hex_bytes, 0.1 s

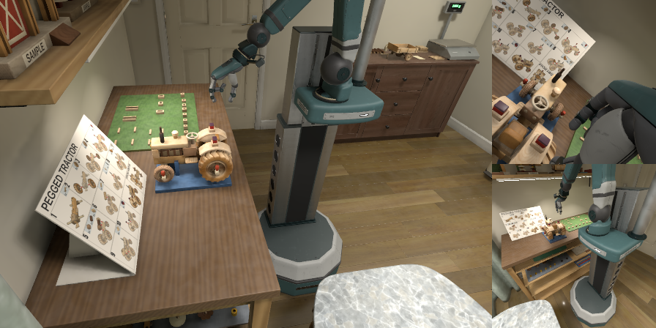R -63 441 976, -3 100 -5, -98 -4 -19, 25, tips 15 19 124, 16 75 125, 6 43 74. Base. Camera 1560, 3 59 80, 100 -4 0

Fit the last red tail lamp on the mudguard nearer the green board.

done
